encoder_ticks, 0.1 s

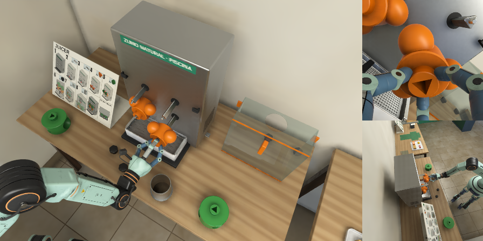R joints 52 47 103 -28 -74 91, 484 -503 199, 91 -42 1, -40 -87 29, 33, tips 0 -24 146, 22 13 146, -21 12 146. Torso joints 198. Base. Camera 40 -637 1095, 53 4 -84, 10 -99 2
2643,2579,3225,1730,1210,3089,33,0,-24,146,22,13,146,-21,12,146,198,0,0,2048

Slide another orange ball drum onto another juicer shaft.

2640,2583,3212,1733,1219,3091,18,0,4,131,-10,-8,124,11,-6,124,198,0,0,2048
